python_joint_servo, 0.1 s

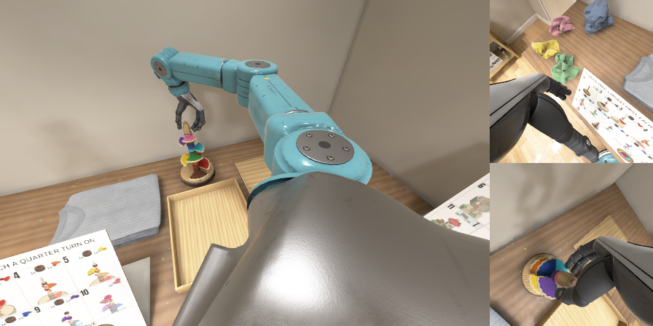R joints 95 66 -87 63 79 -99 125, 481 -567 258, 26 33 -91, -58 -70 -42, 38, tips 15 20 124, 24 73 125, 6 73 125. L joints 89 12 -38 62 50 -115 65, 586 131 405, -31 -40 -86, -79 -40 47, 96, tips 15 12 123, 21 -106 124, 4 -106 125. Torso joints 350. Base. Head -71 43. Camera 81 -78 631, 24 -69 -69, -94 -33 0
right.servo_j([1.654, 1.154, -1.517, 1.099, 1.377, -1.736, 2.184])
right.gripper.move(0.038)
right.move_thumb(0.015, 0.020, 0.124)
right.move_index(0.024, 0.073, 0.125)
right.move_middle(0.006, 0.073, 0.125)
left.servo_j([1.554, 0.211, -0.665, 1.078, 0.873, -2.009, 1.137])
left.gripper.move(0.096)
left.move_thumb(0.015, 0.012, 0.123)
left.move_index(0.021, -0.106, 0.124)
left.move_middle(0.004, -0.106, 0.125)
torso.move(0.350)
base.move(0.000, 0.000, 0.000)
head.move(-1.234, 0.756)

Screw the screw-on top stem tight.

right.servo_j([1.661, 1.180, -1.526, 1.126, 1.343, -1.644, 1.725])
right.gripper.move(0.039)
right.move_middle(0.006, 0.074, 0.125)
left.servo_j([1.555, 0.210, -0.665, 1.077, 0.873, -2.009, 1.136])
head.move(-1.232, 0.756)
